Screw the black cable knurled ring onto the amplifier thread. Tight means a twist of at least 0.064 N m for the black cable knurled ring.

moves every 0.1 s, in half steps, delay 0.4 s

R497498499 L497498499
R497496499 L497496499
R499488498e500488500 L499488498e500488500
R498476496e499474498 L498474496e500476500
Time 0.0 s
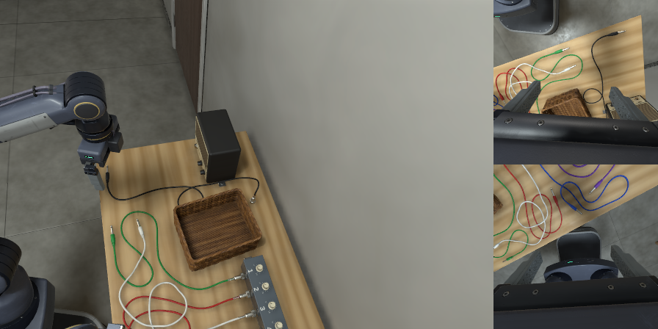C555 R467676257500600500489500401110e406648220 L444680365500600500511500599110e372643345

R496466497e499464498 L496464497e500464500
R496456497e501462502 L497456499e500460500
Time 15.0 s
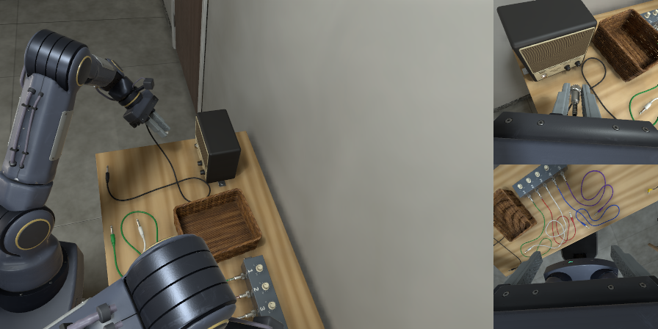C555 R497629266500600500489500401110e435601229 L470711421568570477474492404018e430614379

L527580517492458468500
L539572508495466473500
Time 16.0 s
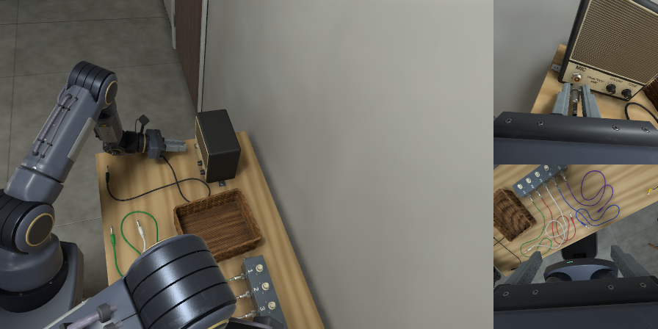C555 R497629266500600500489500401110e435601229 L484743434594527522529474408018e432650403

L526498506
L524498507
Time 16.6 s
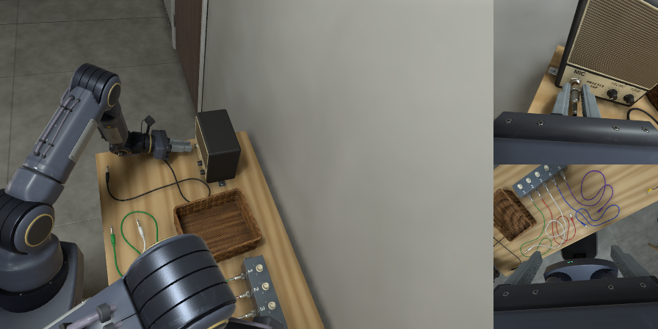C555 R497629266500600500489500401110e435601229 L489743434594527521528474408018e434652402

L506496499530500509500
L506496499537502509500
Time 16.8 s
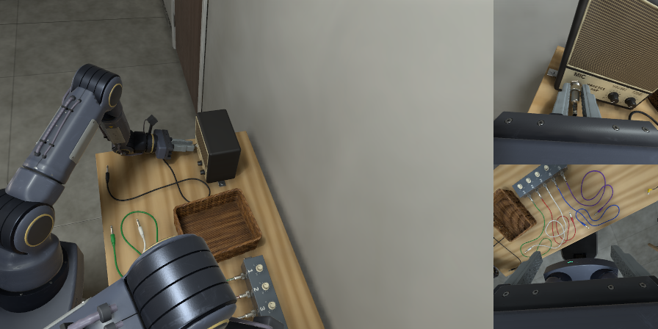C555 R497629266500600500489500401110e435601229 L491743435594527522529474408018e434652402

L506496499538502511500
L506496499538500511500
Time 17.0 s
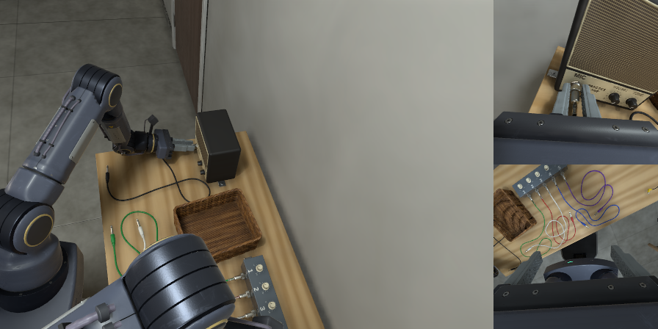C555 R496629266500600500489500401110e435601229 L491743435594527522529475408018e435652402

L506498499538500511500
L506498499537502509500
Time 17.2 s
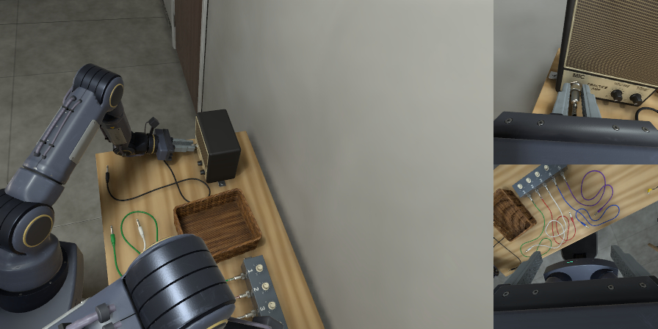C555 R497629266500600500489500401110e435601229 L491743435593528526529489405018e436651401

L504498498537502509500
L498498496523500505500
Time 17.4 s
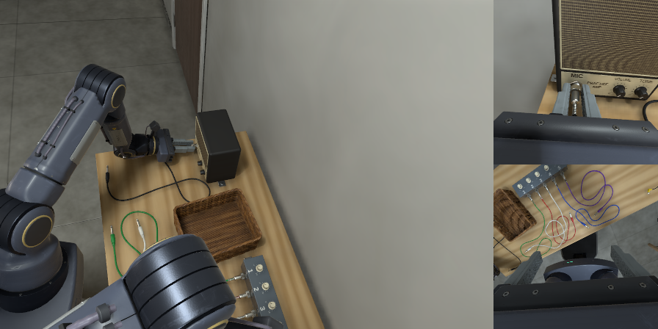C555 R497629266500600500489500401110e435601229 L491743435591528529529504405018e437650401

L495496496
L493496495
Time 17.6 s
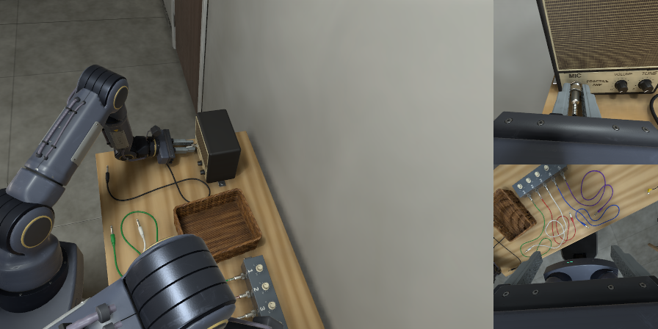C555 R497629266500600500489500401110e435601229 L491743435590528533529519406018e439650400

hold
hold
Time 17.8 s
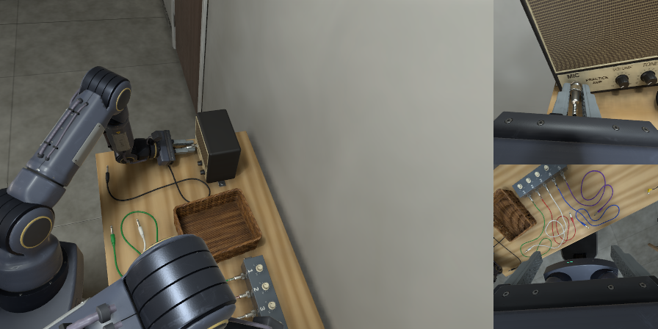C555 R497629266500600500489500401110e435601229 L491743435589527536528529408018e440651399

L498498496500502500511
L499498498499500503500
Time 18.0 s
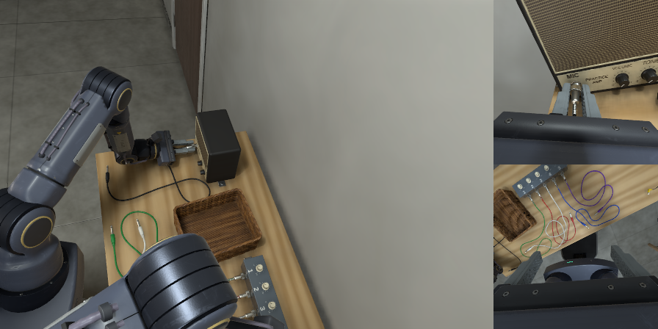C555 R497629266500600500489500401110e435601229 L491743435589526537528532410018e441651399

L501498497484498513500
L502498499468496524500
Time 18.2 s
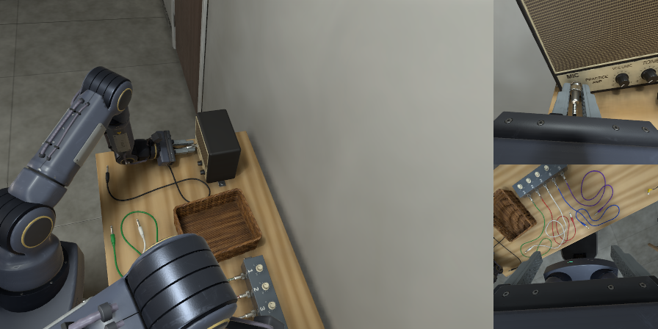C555 R497629266500600500489500401110e435601229 L491743435589526537528532410018e441651399

L500496500460494531500
L497494499459492534493
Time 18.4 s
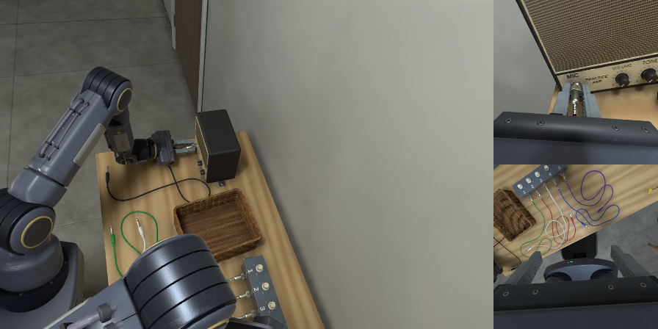C555 R497629266500600500489500401110e435601229 L491743435589526536528532409018e441651399

L496494497461492533500
L497494499462494530500e502460474
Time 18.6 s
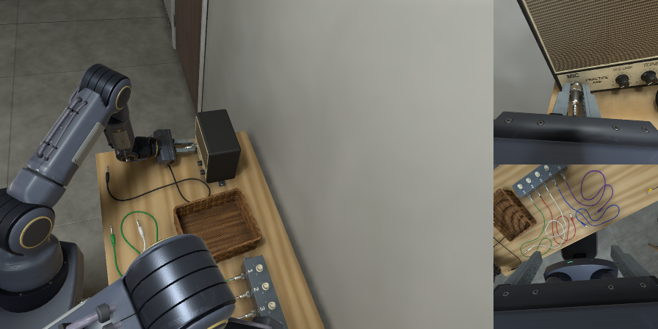C555 R497629266500600500489500401110e435601229 L491743434587535535527527407023e441648398

L496496502477496520500
hold
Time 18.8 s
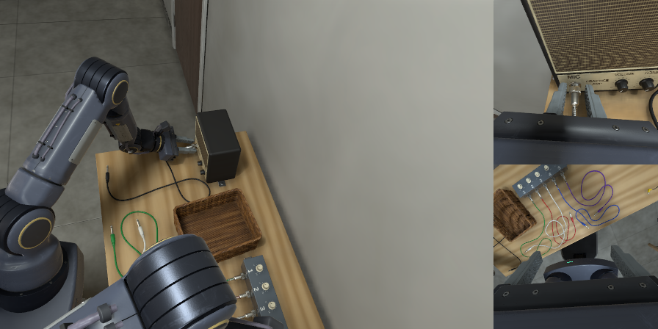C555 R497629266500600500489500401110e435601229 L491743435581550531526515405029e441640395

hold
hold
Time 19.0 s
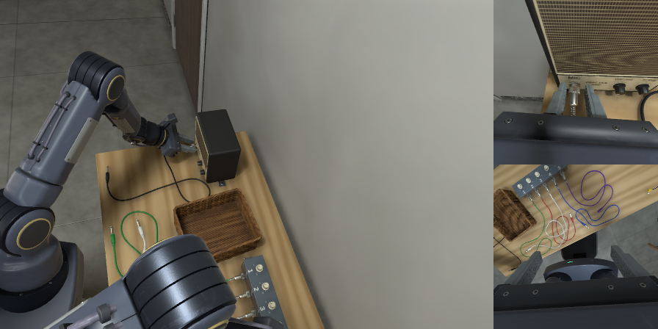C555 R497629266500600500489500401110e435601229 L491743434575561526527507404029e440634391

hold
hold
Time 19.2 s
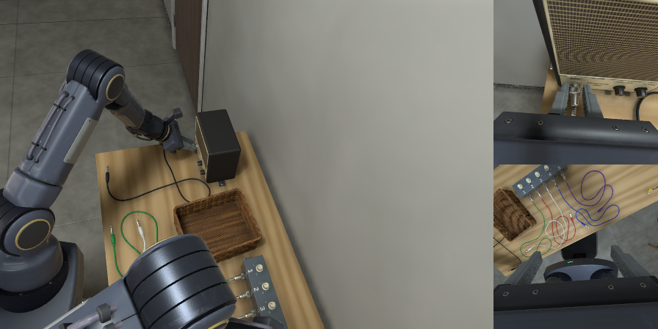C555 R497629266500600500489500401110e435601229 L491743435569569521528500404022e441632389

L496496502
L495500507
L497524506
L496548502500498500500
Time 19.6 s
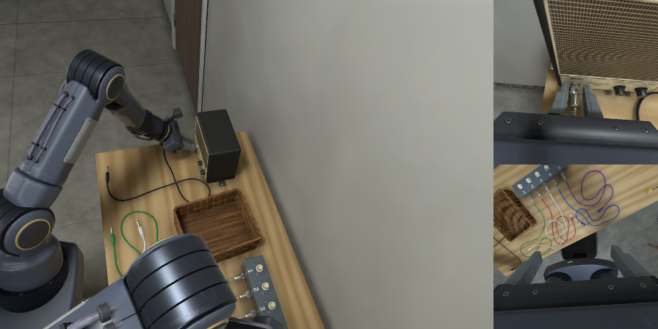C555 R497629266500600500489500401110e435601229 L491743435569570521529500404022e441631389

L497540495
L500510487
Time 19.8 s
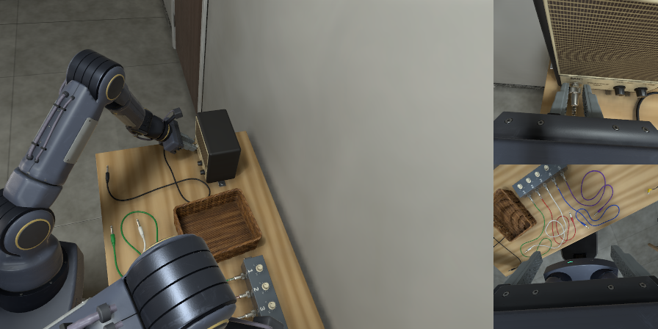C555 R497629266500600500489500401110e435601229 L491743435569570521529500404022e441631389

L501470486
L502444495
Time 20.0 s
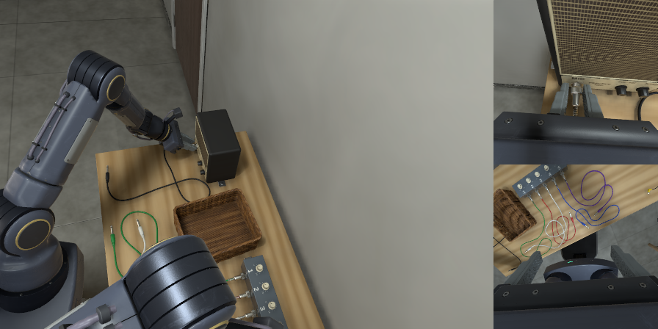C555 R497629266500600500489500401110e435601229 L491743435569569520528500404022e441633390

L499452503
L496486509
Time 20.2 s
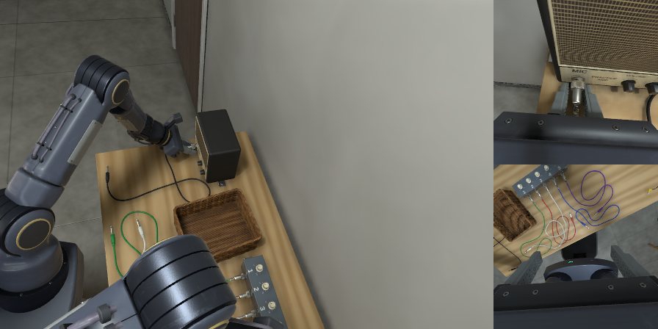C555 R497629266500600500489500401110e435601229 L491750435569569520529499404022e442637392

L494526510
L497550504
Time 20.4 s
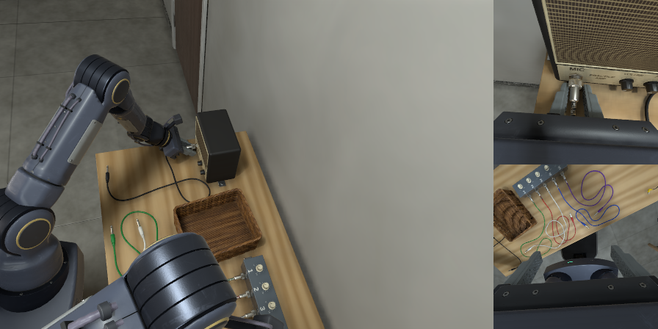C555 R497629266500600500489500401110e435601229 L491749434568570521530500405023e442635391

L499538494
L501508486
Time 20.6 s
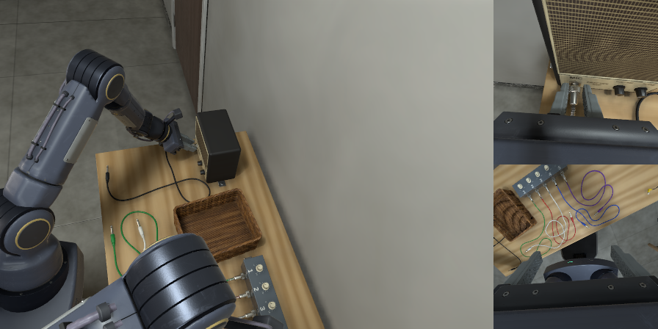C555 R497629266500600500489500401110e435601229 L491742435569570521530500404022e441631389

L501468486
L500444496
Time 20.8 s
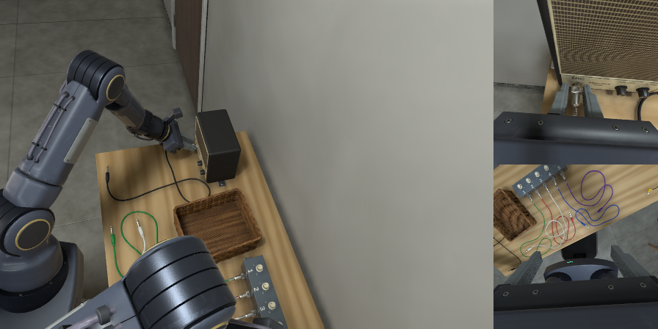C555 R497629266500600500489500401110e435601229 L491745435569570520529500404022e441633391

L499456503
L496486509
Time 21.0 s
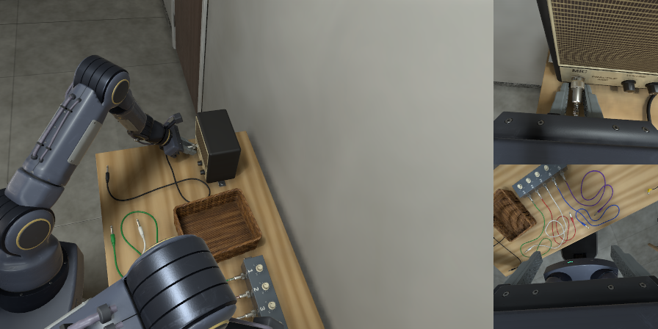C555 R497629266500600500489500401110e435601229 L491749435569570520529499404022e442637392

L495526512
L497550504
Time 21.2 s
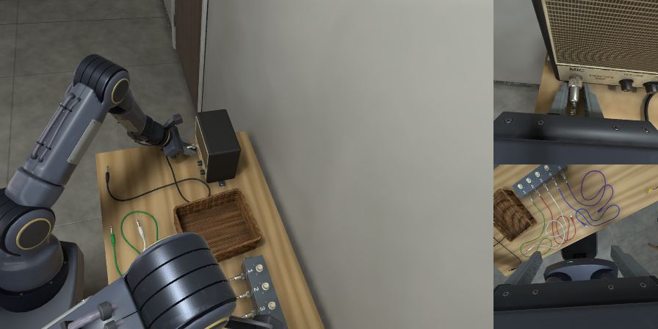C555 R497629266500600500489500401110e435601229 L491748434568570521530500405022e442635391

L499540494
L500508487
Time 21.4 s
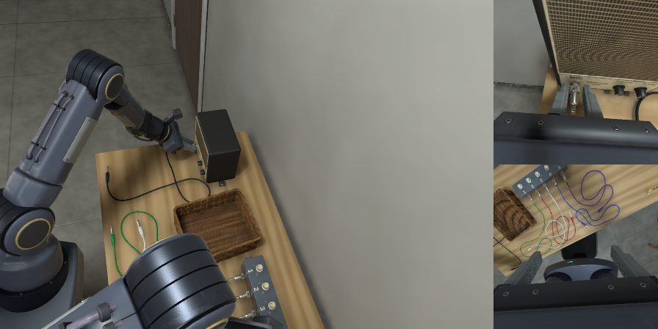C555 R497629266500600500489500401110e435601229 L491743434569570521530500404022e440631389

L501468486
L501444493
